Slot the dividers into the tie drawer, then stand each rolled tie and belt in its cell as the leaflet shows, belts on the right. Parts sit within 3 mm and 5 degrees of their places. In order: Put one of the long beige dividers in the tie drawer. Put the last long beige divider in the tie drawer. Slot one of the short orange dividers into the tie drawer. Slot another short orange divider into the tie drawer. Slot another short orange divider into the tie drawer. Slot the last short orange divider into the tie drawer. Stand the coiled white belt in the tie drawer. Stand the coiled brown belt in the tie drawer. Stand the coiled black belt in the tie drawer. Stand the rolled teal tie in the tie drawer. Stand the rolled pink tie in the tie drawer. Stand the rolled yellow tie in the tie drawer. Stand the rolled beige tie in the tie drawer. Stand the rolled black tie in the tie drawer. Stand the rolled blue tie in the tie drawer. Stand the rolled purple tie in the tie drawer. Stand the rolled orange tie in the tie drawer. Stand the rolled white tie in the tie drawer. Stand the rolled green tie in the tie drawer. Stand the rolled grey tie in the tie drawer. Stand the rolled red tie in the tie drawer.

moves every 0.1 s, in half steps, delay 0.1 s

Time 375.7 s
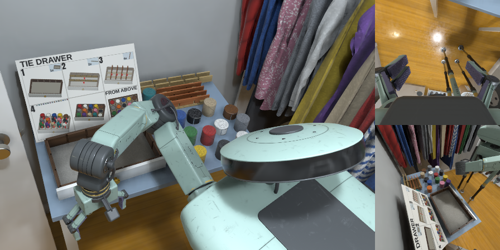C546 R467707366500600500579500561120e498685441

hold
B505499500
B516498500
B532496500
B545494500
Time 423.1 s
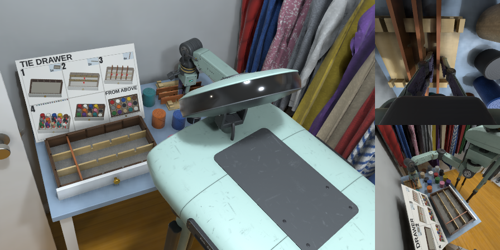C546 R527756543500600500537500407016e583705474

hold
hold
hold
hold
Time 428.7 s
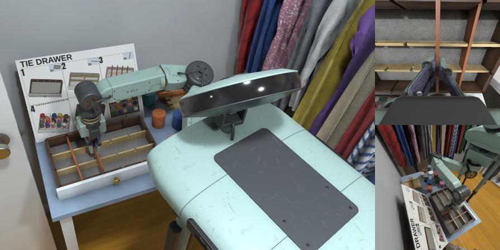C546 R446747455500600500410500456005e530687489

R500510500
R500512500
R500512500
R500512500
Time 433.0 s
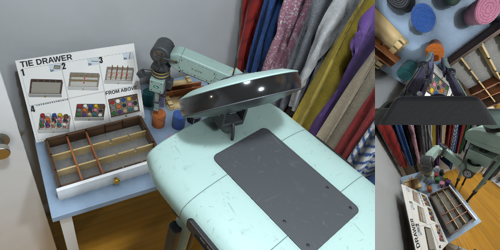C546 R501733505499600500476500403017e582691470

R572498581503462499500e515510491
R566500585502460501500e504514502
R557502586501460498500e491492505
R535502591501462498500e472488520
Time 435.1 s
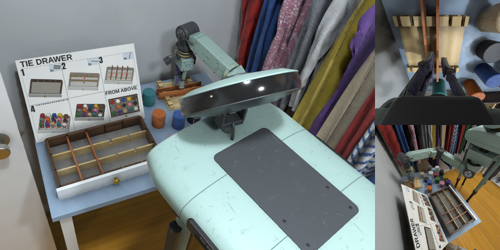C546 R522743549500600500536500407017e575697478

R507554503
R502546501
R502534501
R500518500
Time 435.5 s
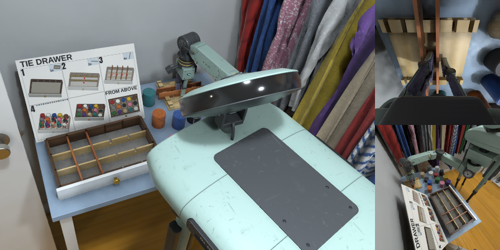C546 R524754550500600500536500407017e577702478

hold
hold
R500500500500498500483
R500500500
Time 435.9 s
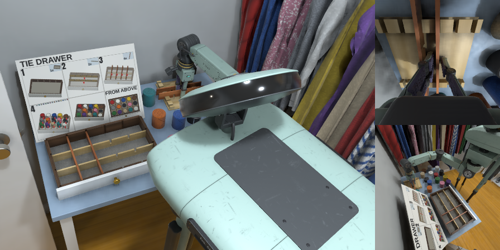C546 R524756550500600500536500407017e578704478

hold
hold
hold
hold
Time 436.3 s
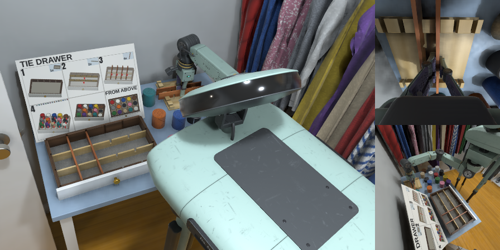C546 R524756550500600500537500407005e578704478

hold
hold
R500486500
R500466500
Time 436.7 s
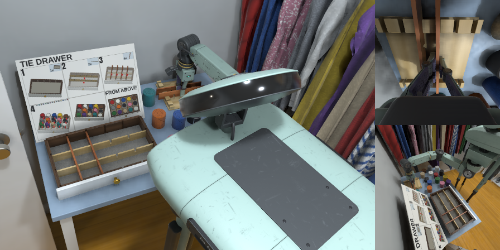C546 R524755550500600500537500407005e578704478

R500438500501502498500
R501420492501504498500
R505420463500512500500
R509438430500524500500
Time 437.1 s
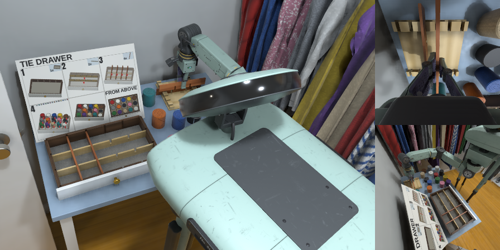C546 R524741549500600501535500406005e576697477

R510466406500532500500
R510488397497536501500
R501500398497538501500
R486500400497540501500
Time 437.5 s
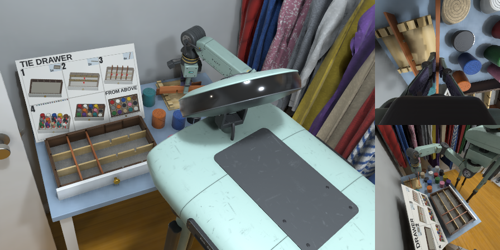C546 R526735529501600501511501401005e587691467

R470502409497538501500
R457502418497538501500
R446502422497538501500
R439500425497538501500
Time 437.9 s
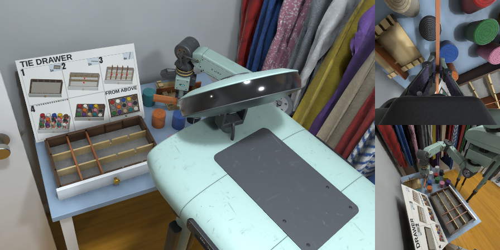C546 R519735510501600501483501401005e592687459

R431500429497538501500
R425502431499540502500e474494524
R422502434499538502500e467502536
R417502436499538502500e458508547
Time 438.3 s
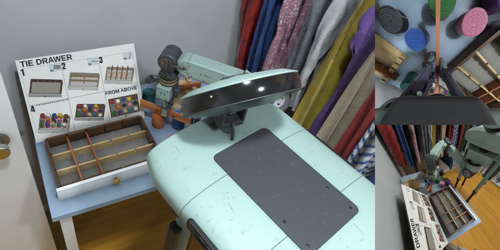C546 R502735493501600501453501412005e587683462

R416500437497538501500e447498547
R416500437499538502500e442502549
R419500436499538502500e433510554
R417500436499538502500e423504552
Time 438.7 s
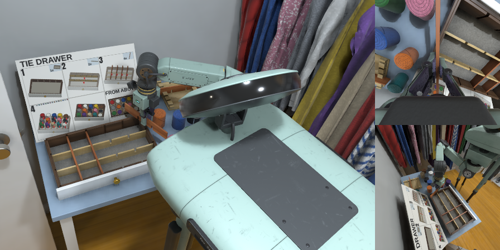C546 R486735481500600500433501426005e577682470

R416502437500538500500e416500549
R419504441500536500500e414500543
R434506452499530502500e428510536
R450508463499524502500e442518529
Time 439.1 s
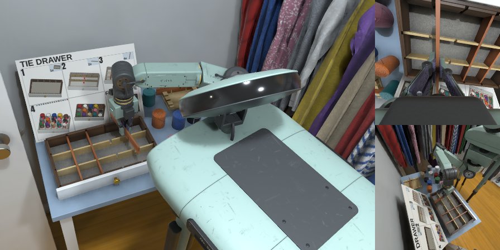C546 R469736468501600500416501446005e560682481

R464518473499518502500e459514519
R476526481499510502500e474508510
R487528490500506500500
R496526498
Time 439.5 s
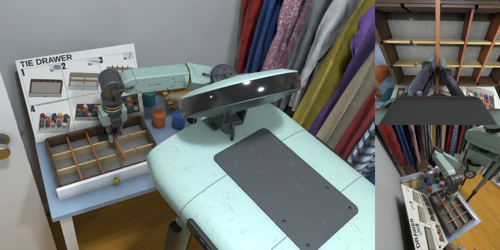C546 R462740463500600500410500456005e549685485

R500518500
hold
hold
hold
hold
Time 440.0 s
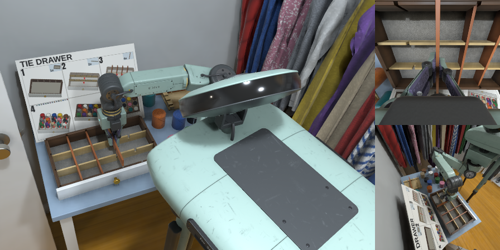C546 R462743463500600500410500457005e549686486

R502504501500498500500
R502508501
R502510501
R500512500
R500508500
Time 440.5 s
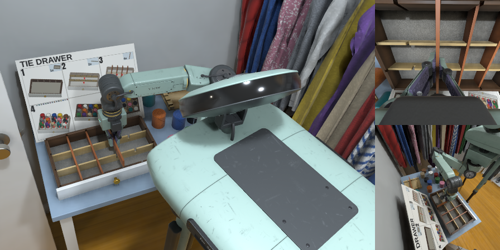C546 R462744463501600500410501456005e549687486

hold
hold
R502502501
R502504501
R502508501
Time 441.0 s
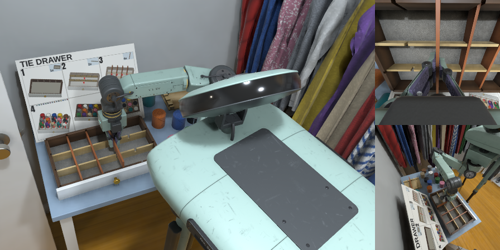C546 R462745463500600500410500457005e549687486

R501512503
R502512501500498500500
R502512501
R502512501
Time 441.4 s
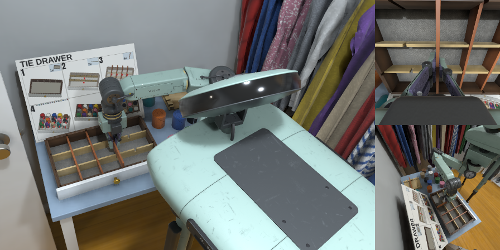C546 R462748463500600499410500456005e549688487

R502512501
R502512501
R502512501
R502514501
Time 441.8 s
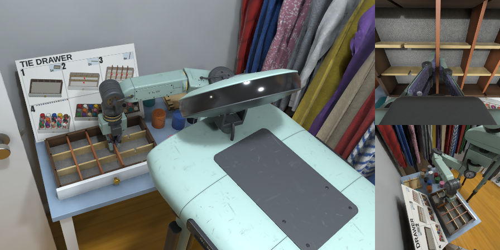C546 R462750463500600499410500456005e549689487

R502512501
R502512501
R502512501
R502512501
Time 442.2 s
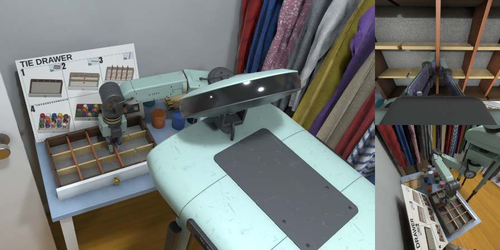C546 R462753463500600499410500456005e549690487

R502512501
R502512501
R502510501
R502508501
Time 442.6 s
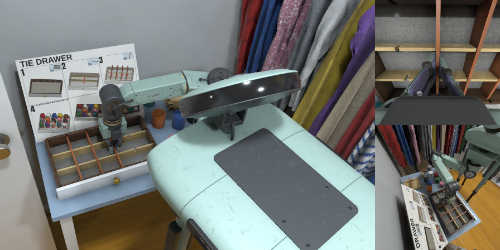C546 R462755463500600499410500456005e549691488

hold
hold
R500500500500500500500
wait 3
R500500500500500500514
R500500500500500500511
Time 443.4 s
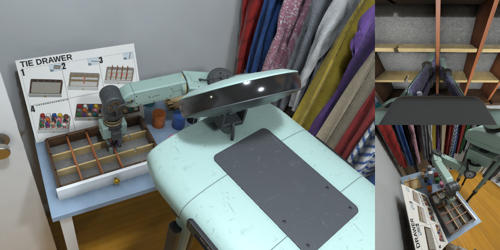C546 R462755463500600500410500457005e549691488

hold
hold
hold
hold
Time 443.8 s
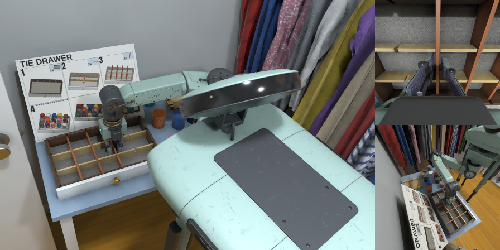C546 R462755463500600500410500457017e549691488

R500486500
R502466501500498500500
R504436502
R508414508500496500500
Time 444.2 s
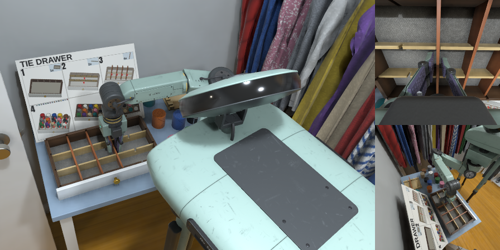C546 R462750463500600500410500456017e549690487

R527418527501484498500
R550434550501472498500
R564464565498466499500
R570486570498462499500
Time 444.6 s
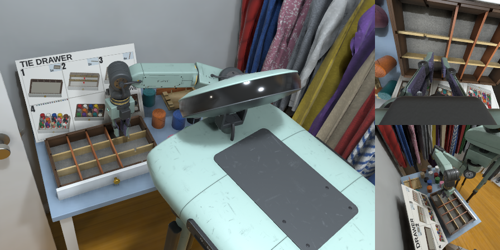C546 R470734470500600500417500444017e556686483

R570498570500460500500e570522474
R571500572501458498500e566508468
R572500570501460498500e562496462
R570502570501460498500e554500465
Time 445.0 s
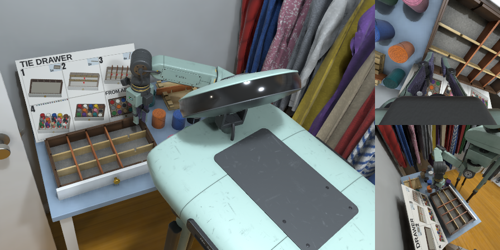C546 R485733485500600500438499422017e571691478

R569500571501460498500e549492462
R568500571500462500500e539500469
R568500571502462501500e534500471
R566502570503460499500e526494474
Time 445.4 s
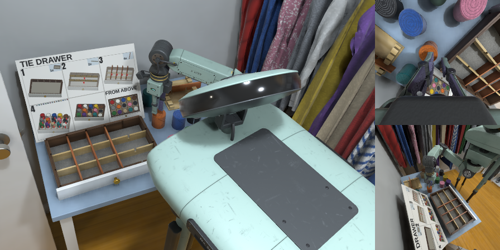C546 R500733501499600499463499407017e582691471

R562500573503460499500
R561500576501460498500
R555502578501462498500e502492494
R551502583500460500500e494484499
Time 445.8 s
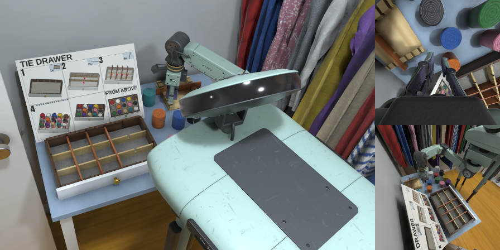C546 R513733517500600499492499400017e586693468

R544498589503460499500e485502515
R531500594503462499500e471514531
R504502602503466499500
R482502603503470499500
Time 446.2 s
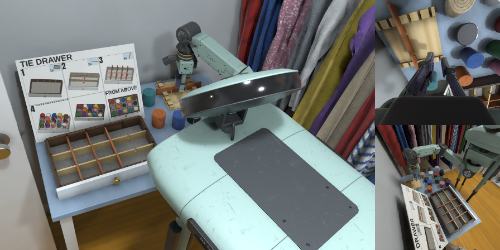C546 R522733536500600499520499402017e583692471

R471506588501476498500
R474508565503484499500
R480514541502490501500
R489520521502494501500
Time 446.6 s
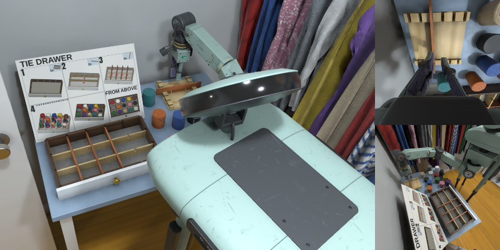C546 R517734553500600499535499406017e568694481

R492514508503498499500
R497504503
hold
hold
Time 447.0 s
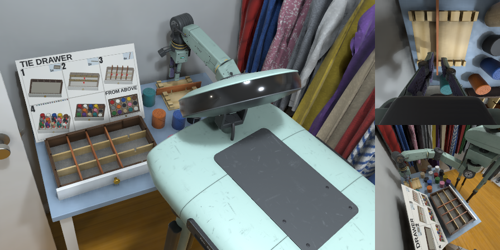C546 R516737555500600500536500407017e566695482

hold
R506510502
R515524506
R524542510
R528554512
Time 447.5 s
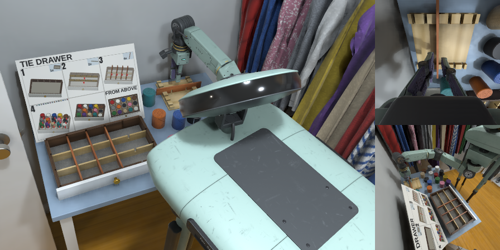C546 R518740556500600500536500407017e567696482

R518558508
R509556504
R502544501
R500534500
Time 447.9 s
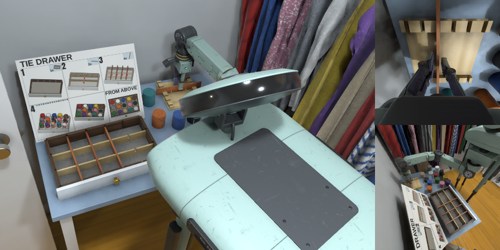C546 R521752557500600500536500407017e570702482

R500518500
hold
hold
R500500500500500500483
hold
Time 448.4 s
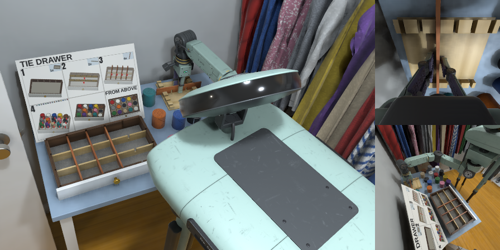C546 R521756557500600500536500407017e571705482

hold
hold
hold
hold
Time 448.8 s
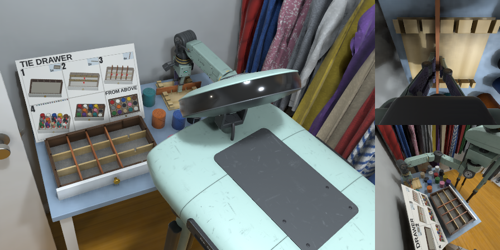C546 R521756557500600500536500407005e571705482

hold
hold
R498484499
R498464499
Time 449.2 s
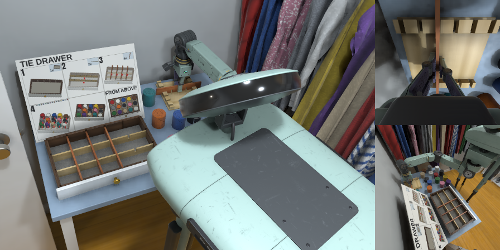C546 R521756557500600500536500407005e571705482

R501436498
R502418490500502500500
R507420459500512500500
R512440427500522500500
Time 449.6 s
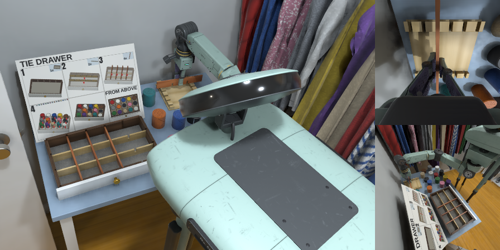C546 R521743556500600500536500407005e570698481

R518470403499528502500
R520490393497532501500
R515500389496534500500
R509502388496534500500
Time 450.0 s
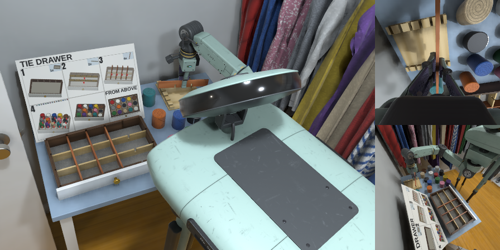C546 R525735538500600502517502401005e583693471

R494502397497536501500
R477500407497538501500
R464502417497540501500
R455502422497540501500
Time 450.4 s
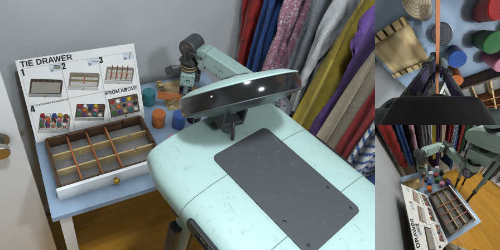C546 R524735516500600501491501400005e593690460

R450502430497540501500
R445500437497540501500
R438500441499538502500
R437500440499538502500e477486518
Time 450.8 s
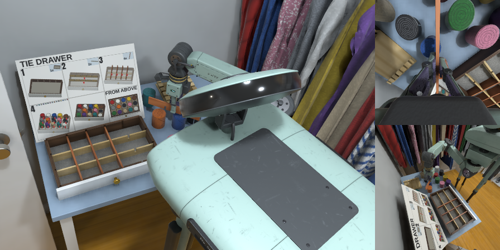C546 R513735501501600500462501408005e592684458

R437500444499538502500e472502529
R434502445497538501500e468508538
R434500445498538499500e460504542
R434500445500538500500e455504544
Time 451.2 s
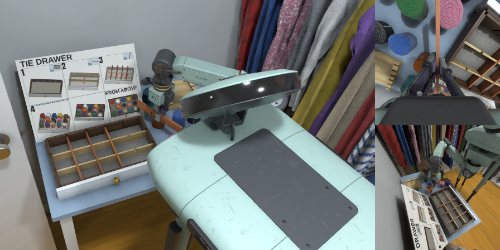C546 R499735488500600500437500422005e586683463

R436502446499538502500e452502540
R436504446499538502500e448502541
R447506455500532500500e454506537
R458508467499526502500e461500525
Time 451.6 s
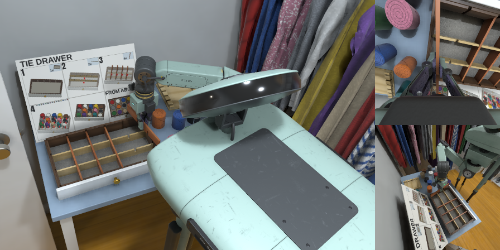C546 R485736476500600500418500443005e575683472

R469516476499520502500e471500518
R479524482500512500500e480516520
R489530491e487538525
R496528498e497536518
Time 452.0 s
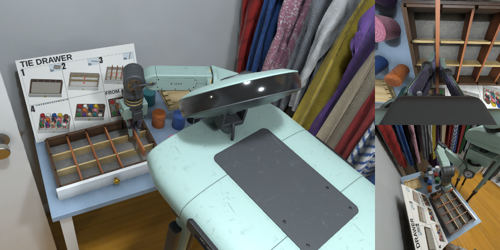C546 R478740470500600500410501456005e567686479

R500518500
hold
hold
hold
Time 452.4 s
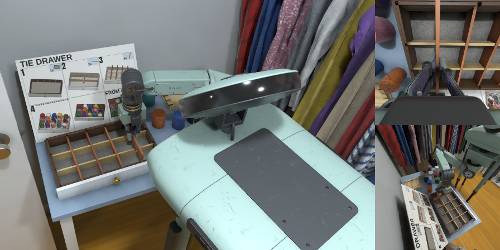C546 R478743470500600500410500456005e567689480

hold
R500504500
R500508500
R500512500
R500512500
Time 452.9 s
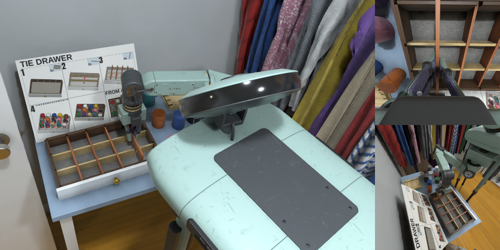C546 R478744470500600500410500456005e567689480

R500508500
hold
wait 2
R500502500
R500506500
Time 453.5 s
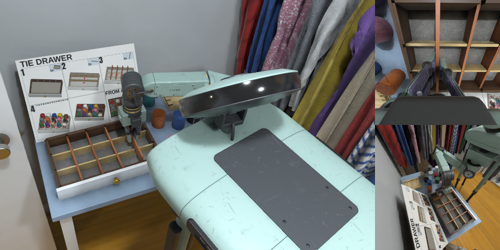C546 R478746470500600500410500457005e567689480

R500510500
R500510500
R500510500
R500510500
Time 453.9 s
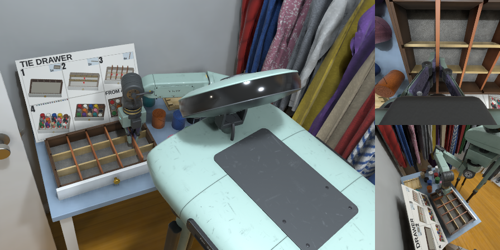C546 R478747470500600500410500456005e567690480

R500512500
R500512500
R500510500
R500510500
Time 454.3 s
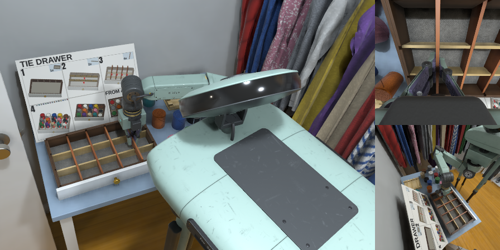C546 R478750470500600500410500456005e567691481

R500512500
R500512500
R500510500
R500510500
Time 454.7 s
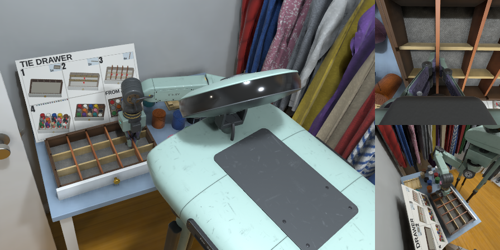C546 R478752470500600500410501456005e567692481

R500512500
R500512500
R500508500
R500506500
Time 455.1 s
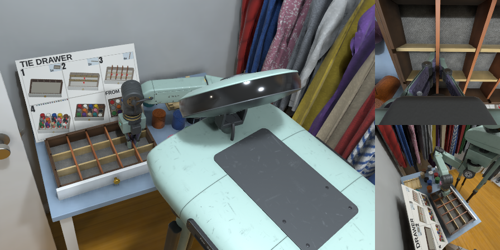C546 R478755470500600500410500456005e567693481

hold
hold
hold
R500502500500500500514
R500502500500500500511
